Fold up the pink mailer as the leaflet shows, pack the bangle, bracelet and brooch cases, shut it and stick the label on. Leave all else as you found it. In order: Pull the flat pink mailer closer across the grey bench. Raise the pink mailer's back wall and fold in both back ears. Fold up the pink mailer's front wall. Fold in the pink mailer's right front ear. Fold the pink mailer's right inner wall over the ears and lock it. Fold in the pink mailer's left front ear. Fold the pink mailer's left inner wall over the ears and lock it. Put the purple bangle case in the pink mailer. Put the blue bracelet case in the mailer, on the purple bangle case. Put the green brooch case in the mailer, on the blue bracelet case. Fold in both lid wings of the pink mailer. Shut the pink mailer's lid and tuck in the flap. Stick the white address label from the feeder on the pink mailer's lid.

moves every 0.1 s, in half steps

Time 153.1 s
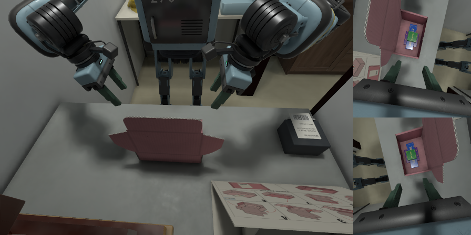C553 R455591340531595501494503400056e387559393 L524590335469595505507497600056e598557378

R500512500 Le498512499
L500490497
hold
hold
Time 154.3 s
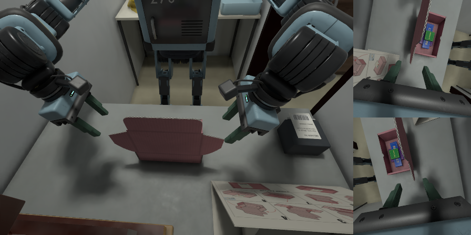C553 R446590315531595501493504400056e399554384 L529590308469595506506496600056e584552371

L501498496
hold
hold
hold
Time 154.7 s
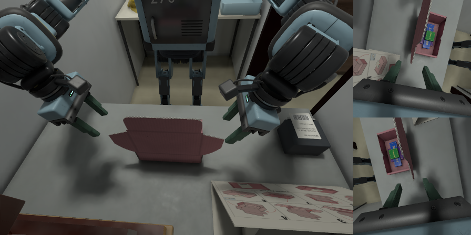C553 R446590315531595501493503400056e399554384 L529590308470595505506496600056e584552370

R501500498
R501498498
R501498498
hold
hold
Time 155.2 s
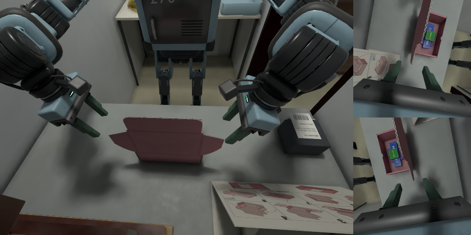C553 R446590315531595501493503400056e399554383 L529590308470595505506497600056e584552370

R507522501500500500488 L493522502500500500488
R516544503 L485544506497500500500
R519554503497500500500 L481554507
R519548503 L482548506
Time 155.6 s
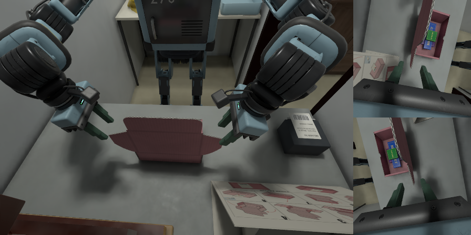C553 R449598315531595500493502400044e400558384 L527598309470595504506498600044e583556371

R517550504 L482548506497500500500
R516548503 L484548507
R512530502 L491530505
hold
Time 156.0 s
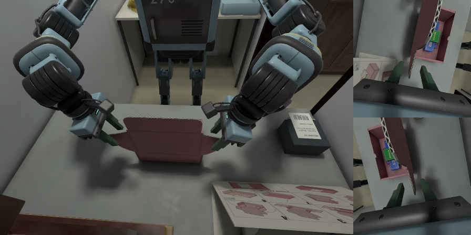C553 R452608316531595500493502400044e402563385 L523607310470595503506499600044e582561373

R500498500497500500500
R497498500497500500460 L500500500500500500460
R497500500500500500460 L500500500500500500460
R500500500500500500461 L500500500500500500464
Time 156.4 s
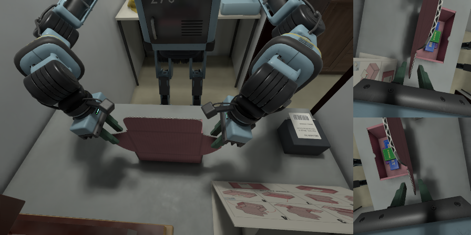C553 R452608316531595499493501400024e401563386 L523607310470595503506499600022e582561373

hold
hold
hold
R500500500500504500500 L500500503500498500500
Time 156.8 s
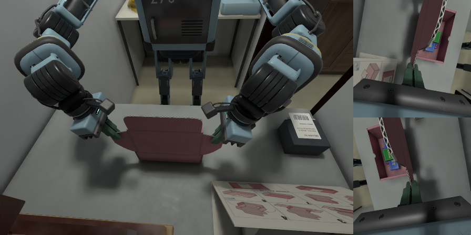C553 R452607316531595498493501400002e401563386 L523607310469595503506499600002e582561373

R502500504500516500500 L499500507500486500500
R502500510500530500500 L499500510500472500500e524504509
R503500513500536500500 L498500514500464500500
R504500514500538500500e476508516 L498500514500462500500
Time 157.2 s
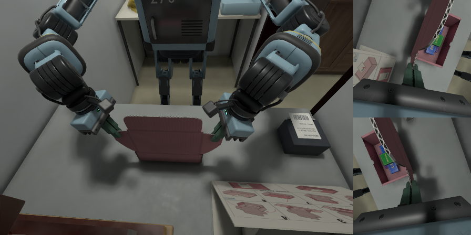C553 R452607318530595493474501403002e398565388 L523607312470595496488500599002e587562375

R505500512497538500500 L497500513500462500500
R505500512497536500500 L496500515500464500500
R505500512497536500500 L494500513500464500500
R505500512497538500500 L494502513497462500500
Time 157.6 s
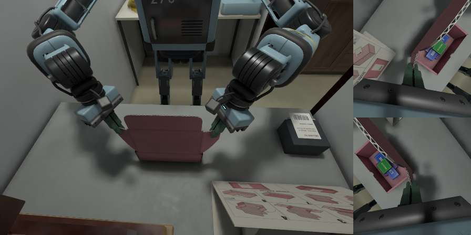C553 R453608321526595483448499414002e394567391 L523607315472595486461501592002e591565377

R508500512496538499500 L493502515497462500500
R508500512496536499500 L493502515497464500500
R511500512496536499500 L493502515499464502500
R511502512494536498500 L492504516497464503500
